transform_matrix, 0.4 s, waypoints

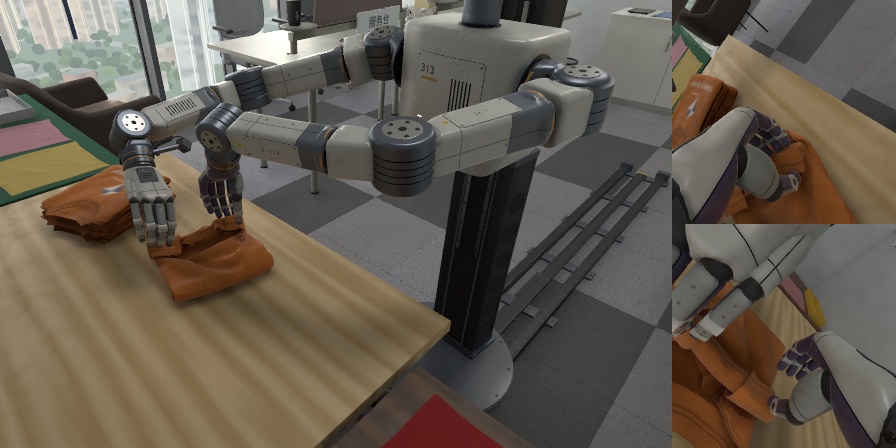R 661 -238 870, 23 24 -94, 4 97 25, 36, tips 15 21 124, 21 72 125, 4 72 125, -13 72 122, -28 74 109. L 510 -217 870, 5 20 -98, 21 96 20, 35, tips 15 -22 124, 21 -72 125, 4 -72 125, -13 -72 122, -28 -74 109. Base. Camera 883 549 1387, -54 -64 -55, -76 65 0
right matrix: -0.973 0.037 0.226 0.661 0.092 0.967 0.238 -0.238 -0.210 0.253 -0.945 0.870; gripper: 0.036; thumb: 0.015 0.021 0.124; index: 0.021 0.072 0.125; middle: 0.004 0.072 0.125; ring: -0.013 0.072 0.122; little: -0.028 0.074 0.109
left matrix: -0.976 0.213 0.049 0.510 0.219 0.955 0.198 -0.217 -0.004 0.204 -0.979 0.870; gripper: 0.035; thumb: 0.015 -0.022 0.124; index: 0.021 -0.072 0.125; middle: 0.004 -0.072 0.125; ring: -0.013 -0.072 0.122; little: -0.028 -0.074 0.109
base: 0.000 0.000 0.000

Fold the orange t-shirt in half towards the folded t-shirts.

right matrix: -0.977 0.050 0.207 0.661 0.092 0.975 0.200 -0.238 -0.192 0.215 -0.958 0.869; little: -0.028 0.073 0.109
left matrix: -0.974 0.223 0.040 0.512 0.227 0.961 0.161 -0.215 -0.003 0.166 -0.986 0.871; thumb: 0.015 -0.021 0.124; middle: 0.004 -0.071 0.125; ring: -0.013 -0.071 0.122; little: -0.028 -0.075 0.109
